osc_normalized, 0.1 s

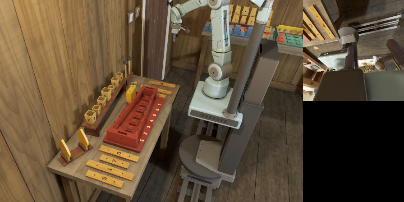R 417 -204 275, 0 0 -100, 0 -100 0, 72. Base. Camera 62 1368 979, 23 -75 -62, -94 -34 5

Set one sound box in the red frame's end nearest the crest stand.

[0.000, 0.000, 0.000, 0.000, 0.000, 0.000, -1.00, 0.000, 0.071, 0.000]
